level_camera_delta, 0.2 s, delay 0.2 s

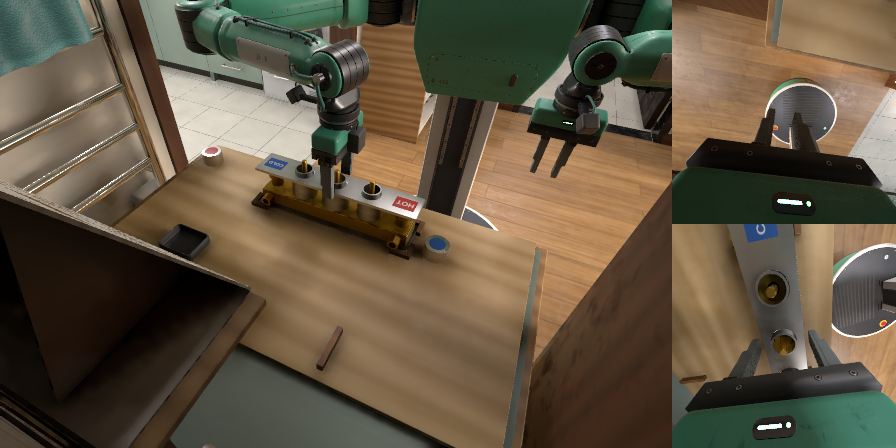R 8 459 589, 0 100 -1, 43 1 90, 70. L 399 442 609, 0 100 0, -90 0 43, 26. Camera 560, 1 70 72, 100 -1 0

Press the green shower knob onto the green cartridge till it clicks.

R496476499500496500500 L500500500
